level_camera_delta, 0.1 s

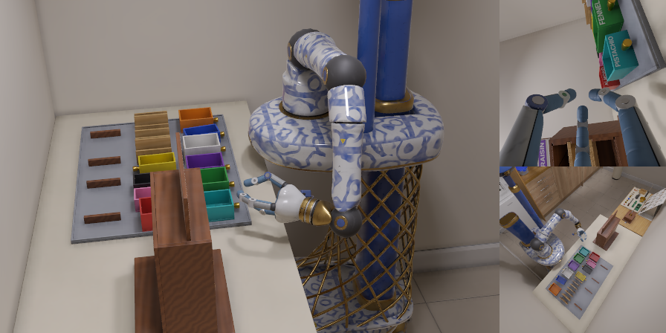R -34 956 1528, -89 -3 46, -34 73 -59, 23, tips 0 -20 147, 17 10 146, -17 9 146. Base. Camera 1871, -1 50 86, 100 3 0

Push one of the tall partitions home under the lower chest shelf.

R490500564475527508501t500500500i500500500m499500500 B500500500
